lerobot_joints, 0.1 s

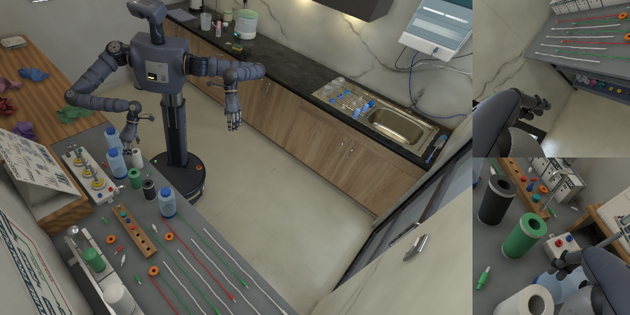R joints 64 30 -92 123 26 -98 100, 439 -65 992, 0 0 -100, 99 -17 0, 75, tips 15 1 124, 24 92 126, 6 92 125, -10 40 66, -21 39 59. L joints 107 107 -85 137 74 -84 49, 360 430 1211, 0 0 -100, -94 -34 0, 96, tips 15 12 123, 21 -106 124, 4 -106 125, -13 -107 122, -28 -104 102. Torso joints 827. Base. Camera 1395 481 2079, -67 1 -74, -10 99 11
{"right_j1.pos": 63.5, "right_j2.pos": 30.2, "right_j3.pos": -91.5, "right_j4.pos": 123.3, "right_j5.pos": 26.4, "right_j6.pos": -97.8, "right_j7.pos": 100.3, "right_grip.pos": 79, "right_thumb_x.pos": 15.1, "right_thumb_y.pos": 1.3, "right_thumb_z.pos": 124.2, "right_index_x.pos": 23.5, "right_index_y.pos": 91.7, "right_index_z.pos": 125.8, "right_middle_x.pos": 5.9, "right_middle_y.pos": 91.8, "right_middle_z.pos": 125.4, "right_ring_x.pos": -9.6, "right_ring_y.pos": 40.1, "right_ring_z.pos": 66.1, "right_little_x.pos": -21.5, "right_little_y.pos": 38.9, "right_little_z.pos": 59.4, "left_j1.pos": 107.3, "left_j2.pos": 106.8, "left_j3.pos": -85.4, "left_j4.pos": 136.8, "left_j5.pos": 74.1, "left_j6.pos": -83.7, "left_j7.pos": 48.7, "left_grip.pos": 100, "left_thumb_x.pos": 15.1, "left_thumb_y.pos": 12.0, "left_thumb_z.pos": 123.1, "left_index_x.pos": 21.1, "left_index_y.pos": -105.7, "left_index_z.pos": 124.2, "left_middle_x.pos": 4.0, "left_middle_y.pos": -106.2, "left_middle_z.pos": 125.3, "left_ring_x.pos": -12.5, "left_ring_y.pos": -106.9, "left_ring_z.pos": 121.6, "left_little_x.pos": -28.1, "left_little_y.pos": -104.4, "left_little_z.pos": 102.2, "t1.pos": 826.6, "forward.pos": 0.0, "left.pos": 0.0, "turn_left.pos": 0.0}

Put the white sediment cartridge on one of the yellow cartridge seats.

{"right_j1.pos": 62.3, "right_j2.pos": 30.3, "right_j3.pos": -92.5, "right_j4.pos": 122.4, "right_j5.pos": 24.7, "right_j6.pos": -96.4, "right_j7.pos": 100.1, "right_grip.pos": 79, "right_thumb_x.pos": 15.1, "right_thumb_y.pos": 0.5, "right_thumb_z.pos": 125.0, "right_index_x.pos": 23.5, "right_index_y.pos": 91.9, "right_index_z.pos": 125.7, "right_middle_x.pos": 5.9, "right_middle_y.pos": 92.0, "right_middle_z.pos": 125.5, "right_ring_x.pos": -9.7, "right_ring_y.pos": 40.0, "right_ring_z.pos": 66.7, "right_little_x.pos": -21.2, "right_little_y.pos": 38.9, "right_little_z.pos": 60.2, "left_j1.pos": 107.3, "left_j2.pos": 106.8, "left_j3.pos": -85.4, "left_j4.pos": 136.8, "left_j5.pos": 74.1, "left_j6.pos": -83.7, "left_j7.pos": 48.7, "left_grip.pos": 100, "left_thumb_x.pos": 15.1, "left_thumb_y.pos": 12.0, "left_thumb_z.pos": 123.1, "left_index_x.pos": 21.1, "left_index_y.pos": -105.7, "left_index_z.pos": 124.2, "left_middle_x.pos": 4.0, "left_middle_y.pos": -106.2, "left_middle_z.pos": 125.3, "left_ring_x.pos": -12.5, "left_ring_y.pos": -106.9, "left_ring_z.pos": 121.5, "left_little_x.pos": -28.1, "left_little_y.pos": -104.4, "left_little_z.pos": 102.2, "t1.pos": 826.6, "forward.pos": 0.0, "left.pos": 0.0, "turn_left.pos": 0.0}
